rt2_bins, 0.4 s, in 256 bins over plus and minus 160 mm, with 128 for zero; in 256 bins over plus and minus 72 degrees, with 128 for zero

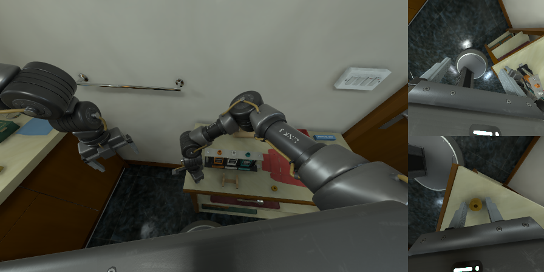R 403 2 836, 0 0 -100, 91 42 0, 43. L 401 261 1103, 0 0 -100, 47 -88 0, 110. Camera 125 -9 1539, 61 -8 -79, -13 -99 0

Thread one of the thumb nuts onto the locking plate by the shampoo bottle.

0 128 128 128 128 128 128 226 128 128 128 128 128 128 0
